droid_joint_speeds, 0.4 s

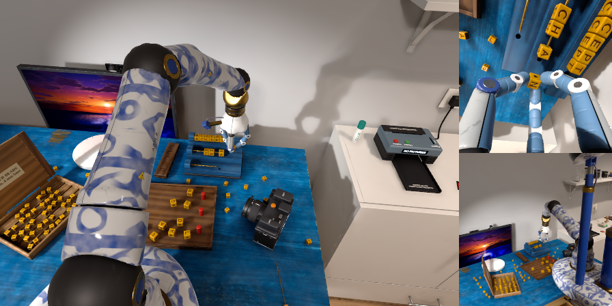R joints -2 59 -30 71 34 54 -25, 641 -147 101, 8 0 -100, 98 -16 8, 18, tips 0 -18 146, 15 8 147, -15 8 146. Torso joints 589. Base. Camera -78 -167 731, 73 3 -68, 7 -100 3

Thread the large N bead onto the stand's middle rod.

[-0.02, 0.10, 0.01, -0.05, 0.01, -0.04, 0.08, 0.97, 0.000, 0.000, 0.000, 0.000, 0.000, 0.000, 0.000, 0.000, 0.000, 0.000, 0.000, 0.000, 0.000]
